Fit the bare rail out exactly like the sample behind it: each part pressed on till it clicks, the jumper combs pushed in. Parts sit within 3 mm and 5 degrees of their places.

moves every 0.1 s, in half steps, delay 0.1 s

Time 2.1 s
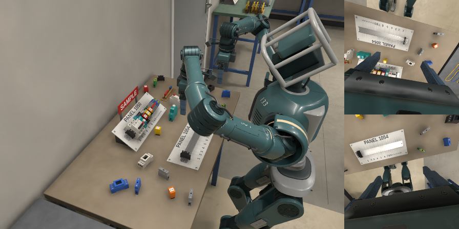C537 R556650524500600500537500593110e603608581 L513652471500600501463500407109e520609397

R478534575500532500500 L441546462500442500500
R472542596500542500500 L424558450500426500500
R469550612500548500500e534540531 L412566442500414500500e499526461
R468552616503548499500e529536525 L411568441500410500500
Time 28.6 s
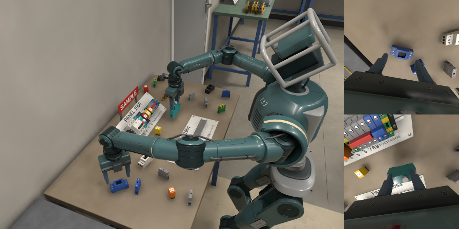C537 R502700537500600500554500584044e569643571 L444708426500600500591500542072e510638393

R542486381499590502500
R543494379500594500500
R543500377500594500500
R543502377499594502500e469480449
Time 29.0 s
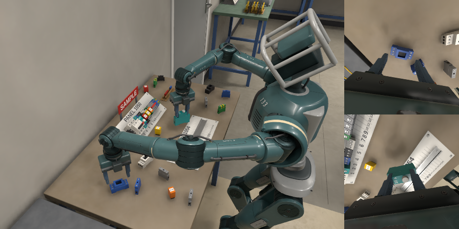C537 R511697512500600501594499534044e565638565 L444707426500600500591500542072e510638393

R542506386497590501500e469482444
R538514397497582501500e472486446
R529522423498562499500e477500456
R516524455500536500500
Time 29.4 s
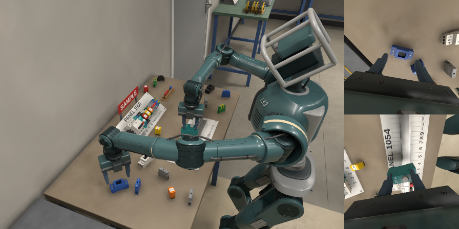C537 R520699489500600500597500474044e559635554 L444708426500600500591500542072e510638393

R507520481500516500500
R502510494
hold
hold
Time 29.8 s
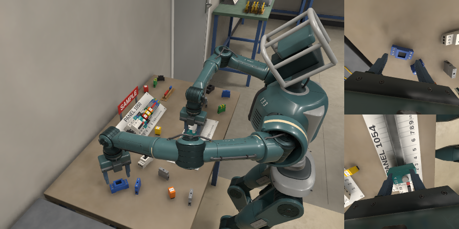C537 R521702485501600500593499463044e556636550 L444707426500600500591500542072e510638393

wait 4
R498508495498502499500 L499514502500500500486
R496516488 L499526502500502500500
R496522488 L499534502500504500500
R496520492 L497532501
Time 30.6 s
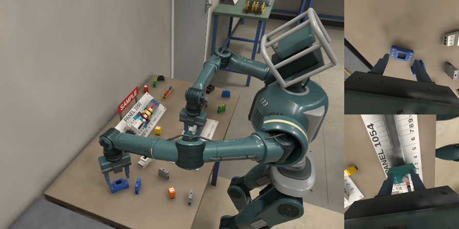C537 R521704484501600499593499463044e556637549 L444710426500600500591500541061e510639393

R499518497 L499526502
R500514500 L500518500
R500512500 L500508500
R500514500
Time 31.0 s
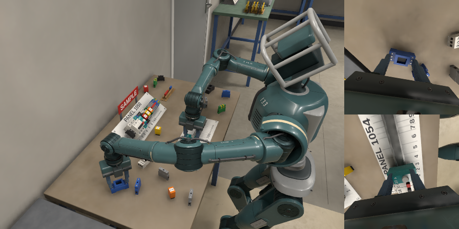C537 R521707483501600499593499463044e555639548 L444716426500600500592500540058e509642394

R500516500
R500520500 L500502500
R500524500
R500524500
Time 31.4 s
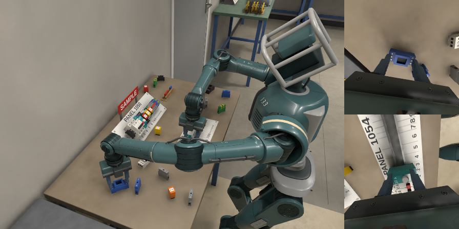C537 R521709483501600499593499463044e555640548 L444716426500600500592500540058e509642394

R500524500
R500522500
R500514500500502500500
R500506500
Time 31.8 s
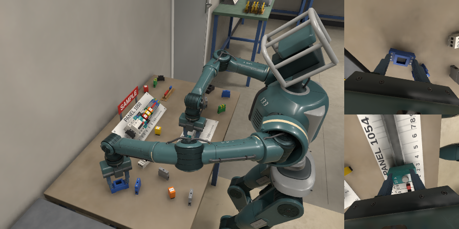C537 R521709483501600499593499463044e555640548 L444716426500600500592500540058e509642394

R500500500
R500496500
hold
R500494500
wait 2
R500500500500500500500
hold
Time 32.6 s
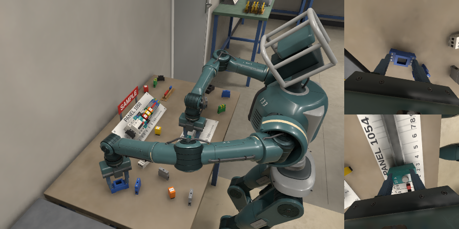C537 R521709483501600499593499463044e555640548 L444716426500600500592500540058e509642394

hold
hold
R500500500500500500528 L500500500500500500468
hold
hold
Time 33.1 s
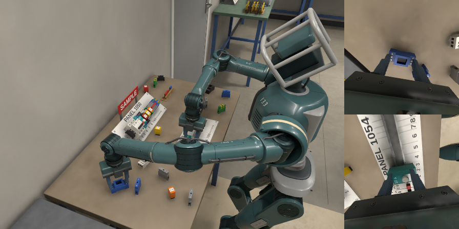C537 R521709483501600499593499463048e555640548 L444716426500600500592500540058e509642394

hold
hold
hold
R501490503 L500492500
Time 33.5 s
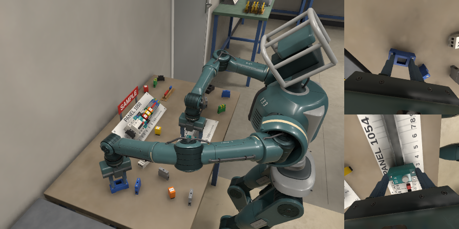C537 R521709483501600499593499463072e555640548 L444716426500600500592500540037e509642394

R502468505 L500470500
R507448524500494500500 L500438500
R517444561500484500500 L503404503500502500500
R527450597500474500500 L512390513500504500500
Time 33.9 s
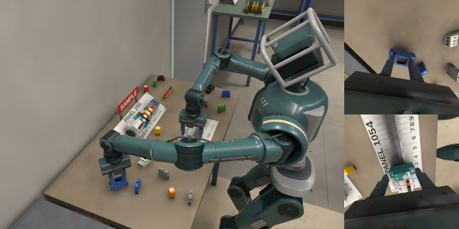C537 R521703485501600499594499465072e556637550 L444710426500600500592500540037e510639393

R535468616500466500500 L537398532501510498500
R537484623500462500500 L562424552501518498500
R536494627501462498500 L582458569500524500500
R535500629501462498500 L597484581500528500500e515468488
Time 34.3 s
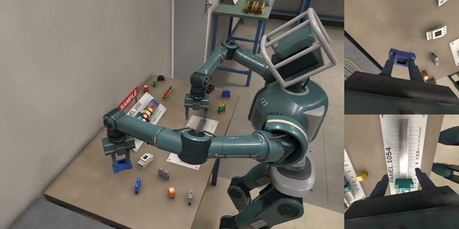C537 R528696507500600499599500487072e569634570 L451689432500600500594500533037e513629390

R537502630501462498500 L602498585501528498500e508474501
R540502628501462498500 L604500585501528498500e505478510
R538500628503462499500 L603500587501530498500
R536500627503462499500e595510544 L603500587501530498500
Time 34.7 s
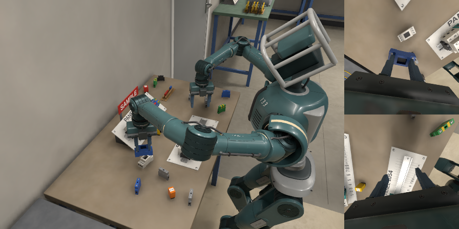C537 R535695534500600499599500514072e589637586 L471687449499600500599501514037e515624389

R538500628501462498500e594508535 L603502587501530498500
R537500630500462500500 L603500587501530498500
R538500628500462500500 L601500586500530500500
R538500628503462499500 L602500585500528500500
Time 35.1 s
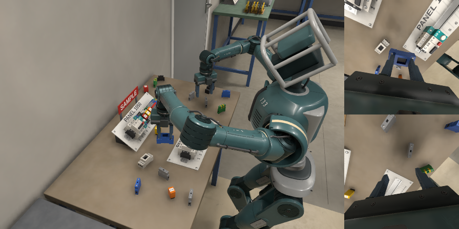C537 R542695561500600499591500541072e609640594 L493687467500600500600500492037e514620396

R538500628503462499500 L604502585501528498500e499482576
R538504626501462498500 L597510581501528498500e502486579
R538512626501462498500 L585530572501526498500e500498578
R535524618500464500500 L565556555503518499500
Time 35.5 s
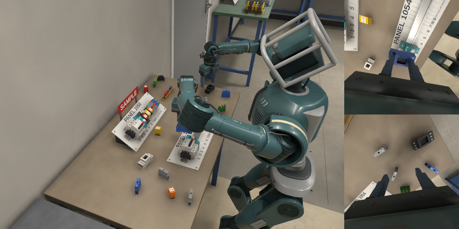C537 R550696588500600499577500564072e624644597 L514688485500600499596500471037e514616412

R528542601502468501500 L536580530502510501500
R521552573502476501500 L511586510
R511546540503486499500 L499566502
R504532514 L498538499
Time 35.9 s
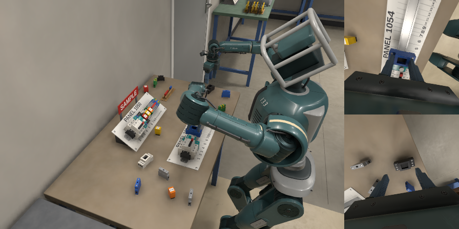C537 R556703609500600499561501579072e630647597 L523703493500600500593500463037e512622423

L501514498500500500500
R498504499 L501504498
hold
hold
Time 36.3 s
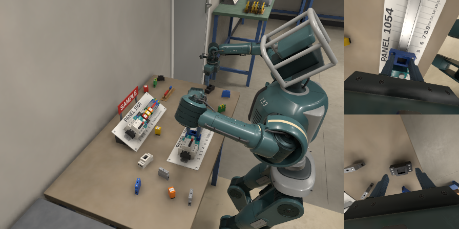C537 R556707611500600500559500581072e630648597 L523708492500600500593500463037e511624424

hold
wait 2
R501520498500500500486 L497508490
R501540498500502500500 L494516481
R501544498 L494520481
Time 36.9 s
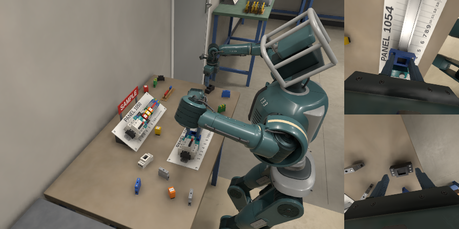C537 R557710611500600500559500581067e629648597 L523709491500600500593500463037e511625423

R500530500 L496520488
R500516500 L499518496
L501514498
L500512500
